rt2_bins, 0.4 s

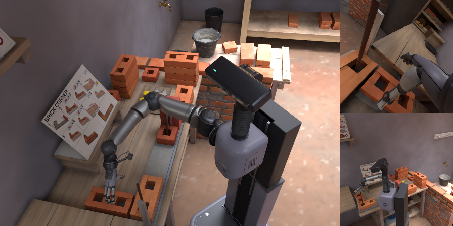R 521 -219 176, -13 15 -98, 71 70 1, 81, tips 13 -29 92, 18 107 93, 3 107 94, -10 108 90. Base. Camera 612 501 1344, -33 -61 -72, -84 53 -7

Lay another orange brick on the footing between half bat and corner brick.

0 127 128 128 128 128 128 0 128 128 128 128 128 128 128 128 128 128 128 128 98 98 128
